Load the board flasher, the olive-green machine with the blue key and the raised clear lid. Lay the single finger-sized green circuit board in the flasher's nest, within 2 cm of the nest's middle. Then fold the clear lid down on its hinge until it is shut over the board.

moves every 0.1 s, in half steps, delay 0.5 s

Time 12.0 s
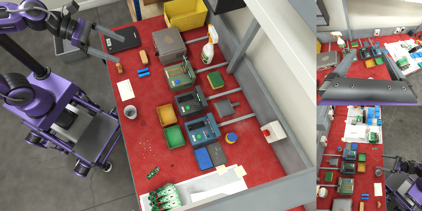C568 R462628347586550488490493401080e328578317

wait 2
R501502497503502501500
R501502493505504502500
R500504491510508501500
R499506487513512502500
R500508484517514502500
R500510479522518502500
R498512476524520503500e506500494
R499514473528524505500e508500493
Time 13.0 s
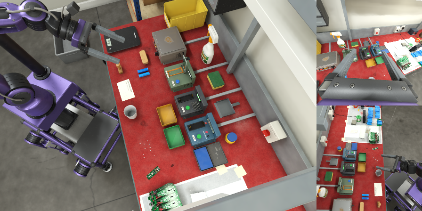C568 R462628346585551488488496401080e328578317

R499514469532528505500e507500496
R497518470534532504500e506500499
R495520466537536505500e506500499
R494520464539538504500e506500499
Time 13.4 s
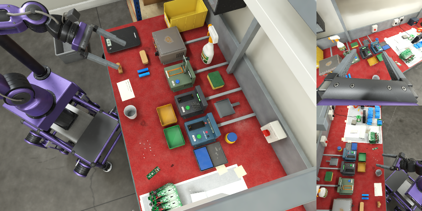C568 R462630342583554485476510403080e328578318

R493522463543542504500e506498499
R490524462546546504500e506498499
R489526463549550505500e508500498
R487528464550554504500e508500498
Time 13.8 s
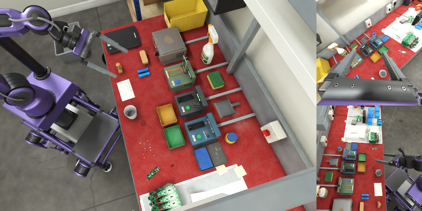C568 R461634336578560481456531416080e330578316

R485526465550556504500e509498500
R483526466553560505500e509498500
R481528469556564506500e509500500
R480528472557570505500e508500498
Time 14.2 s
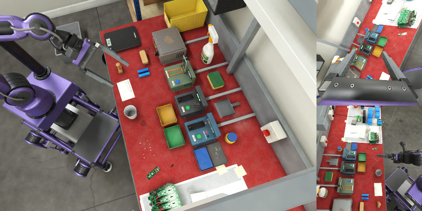C568 R459638327569569479432552449080e331578316

R479524475557572505500e510500497
R480522477558576506500e511500499
R479520479559578508500e511500499
R481516486559580508500e509500500
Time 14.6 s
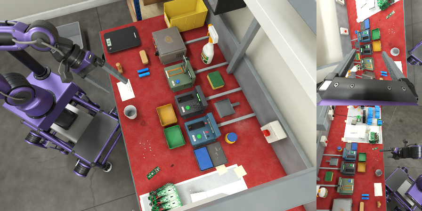C568 R456644320558579480420560505080e333577316

R482512487560582510500e509498500
R485508490561586512500e511500499
R487502493562588513500e511500499
R491496496561588514500e509500500
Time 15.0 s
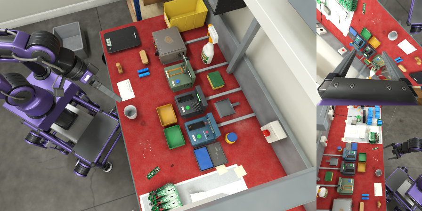C568 R451649314546588489440540569080e335578315

R495490496564590517500e509498500
R501484497565590519500e509500500
R503476498566590520500e507500501
R507468496566588520500e506500499
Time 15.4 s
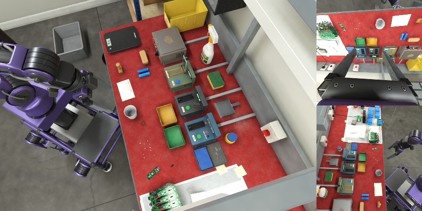C568 R448652312537593505494497600080e337577315

R511458491570586523500e506500499
R516452487573584524500e507500501
R521444484575582525500e507500501
R523430480579580523500
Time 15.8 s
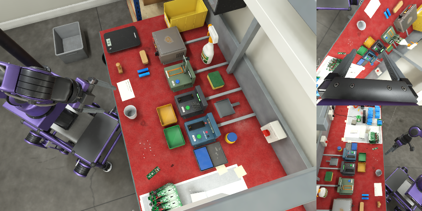C568 R447649311536590525558458569080e339577315

R530410476584576520500
R540386482577560507500e513496520
R556400506539530488500e531492547
R557500521467496482500e542492564
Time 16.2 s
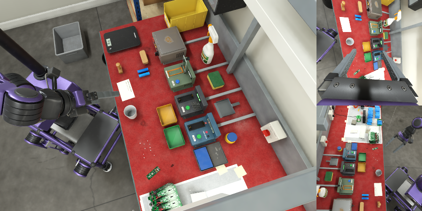C568 R450640309545578544588452494080e340577315

R536616507409472493500e542496559
R509666479388458505500e535500547
R490660457387448510500e532502537
R486634450389438514500e530504534
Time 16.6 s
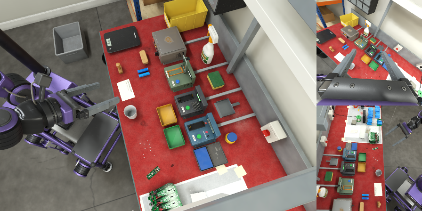C568 R457619305564554555573481434080e342577317

R489612447392428516500e530504534
R496590452398420518500e532506533
R505574459401414520500e532506533
R516560475407406522500e531508531
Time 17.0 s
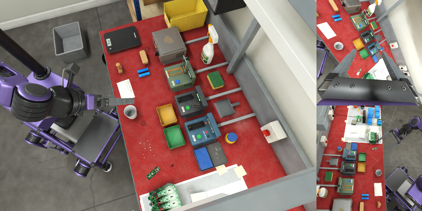C568 R463641304556578527583449476080e351576329

R525554491412398523500e533510530
R531550510418394525500e532510528
R536550532423392526500e533512527
R536556553429390528500e533514527
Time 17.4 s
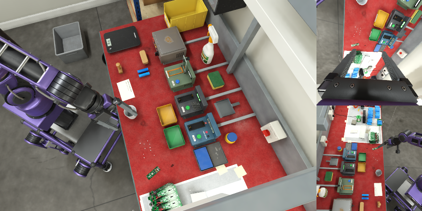C568 R461664293542590485578473557080e358577336

R531564572436388529500e531514524
R523568588442386527500
R522568589447388525500
R528556576452394520500
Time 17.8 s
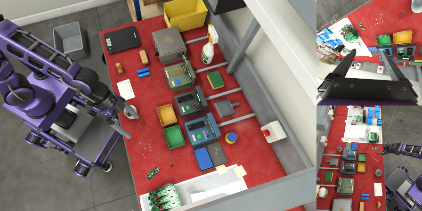C568 R467676293547580463514535593080e365579342

R546536546452398513500
R569512505455408505500
R582498471454418500500
R580494451455428497500
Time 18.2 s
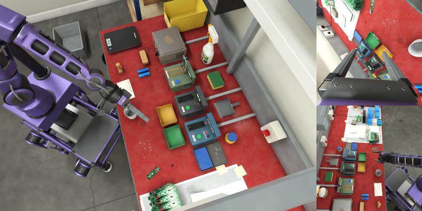C568 R473690310559576472439565545080e372582348

R567496443460434497500e561532473
R553502439462436501500e556532460
R538510436463440502500e548532455
R525518438465442503500e545532452
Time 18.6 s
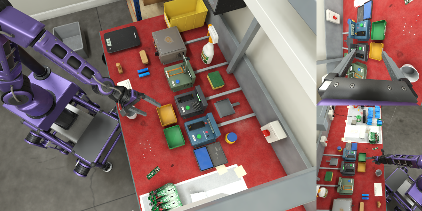C568 R485697316566574491427561469080e383587347

R514524435467444507500e540532448
R503528435470448508500e534530447
R494530435473450508500e530530447
R486530433477452508500e526530447
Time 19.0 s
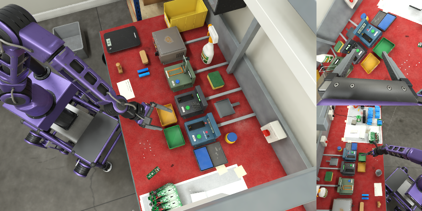C568 R498698304567574502455543422080e396594341

R480530435480456509500e521530447
R474530437481458511500e516528450
R469530440483462510500e512526452
R465528441485464510500e511524453
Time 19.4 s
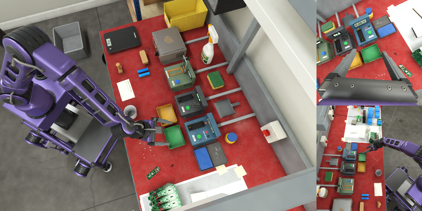C568 R500703290560579510490520403080e405601331

R465526444489466509500
R464526447490470510500
R465522453491474509500
R466518459493476508500e498516464
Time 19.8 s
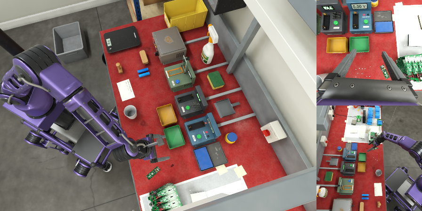C568 R495710276549585516522506403080e409607319

R466518459495480507500
R472514465495482507500
R476512472496486505500
R478510478497488504500
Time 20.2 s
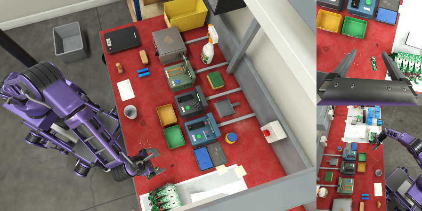C568 R487716265538590519545500411080e412612310

R482508480497490504500
R488506486497494504500
R492502493499496503500
hold
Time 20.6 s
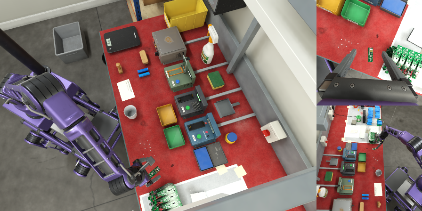C568 R480719257530593521558500419080e412616303

hold
hold
R504522495500500500468
R507544492
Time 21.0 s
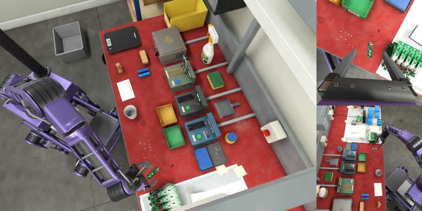C568 R477721253527594521563500422080e412618300

R507560492
R504560495
R503552498
R503538498499502498500
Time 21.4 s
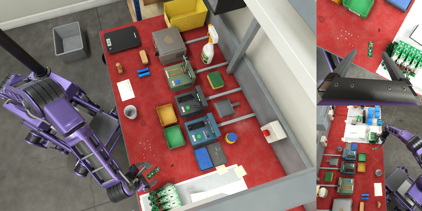C568 R477721253526594522563500423080e412618300

R500520500
hold
R500500500
hold
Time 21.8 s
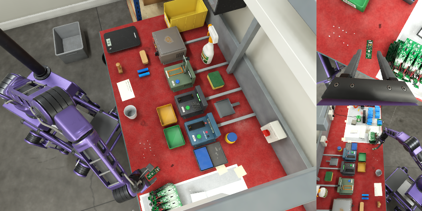C568 R478734251526594522563501423048e415625297

R500502500
R502512503
R505522504500498500492
R505524504
R503520501500500500490
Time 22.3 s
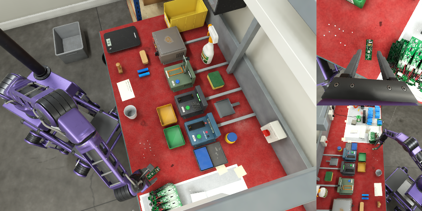C568 R478738251527594521563500422048e416628296

R500514500
R500508500
R500504500500500500481
hold
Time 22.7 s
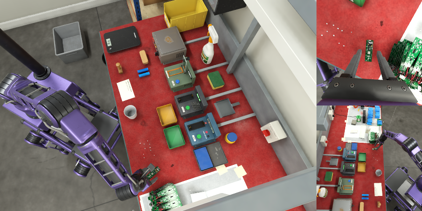C568 R479741252527594522564500423041e416630296

hold
hold
hold
hold
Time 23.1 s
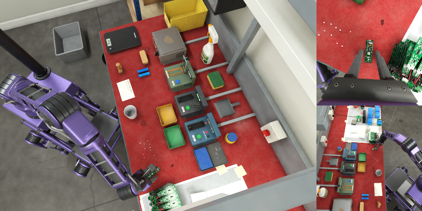C568 R479743252526594522563500423031e417631295

R498506501500500500490
hold
hold
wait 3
R499478507
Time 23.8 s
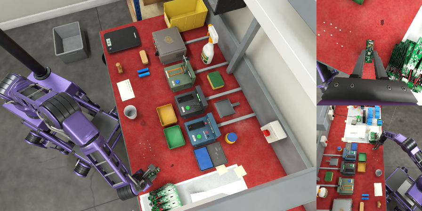C568 R479743252527594522563500423023e417632295

R500450516
R502426540500504500500e483436535
R504422564501506502500
R504430582501508502500
R504444594501508502500
R505456600500508500500
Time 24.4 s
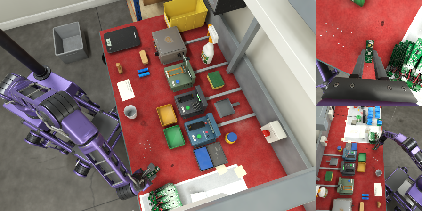C568 R479740253527594522563500423023e417630296

R506462606500508500500
R506472606501508502500
R507476608501510502500
R510482609500510500500
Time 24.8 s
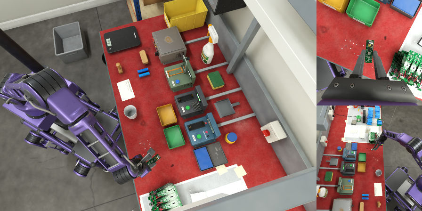C568 R480724267528594520559500419023e413616306

R510484609500508500500
R510488609501508502500
R511492611501508502500
R512496608500508500500
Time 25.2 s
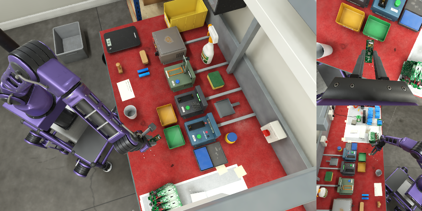C568 R481717290529594519554500416023e408605321

R513498610502510499500
R514500609502510499500
R516502608500508500500
R516506608500508500500
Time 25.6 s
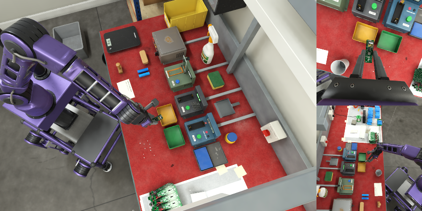C568 R483713314530594517548500412023e403599335

R519510608500508500500
R522512606500508500500
R525516607500510500500
R529522603500510500500
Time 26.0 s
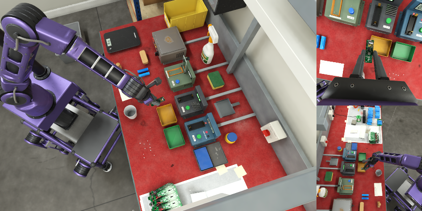C568 R487713337531594515542500409023e400598347

R533528601500508500500
R537532583500508500500
R538532568502508499500
R536532544
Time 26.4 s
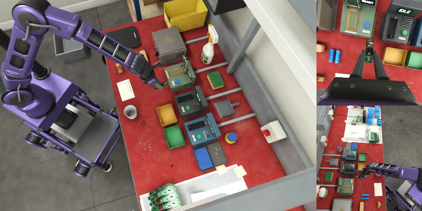C568 R491715361532594513536500407023e400602361

R531526526501502497500
R516516509
hold
R502500499500500500500
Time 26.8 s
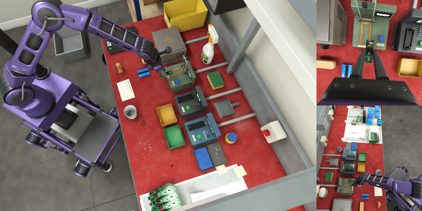C568 R498721381532594510530500405023e402613375

hold
R500500500
R500498500
R514502504
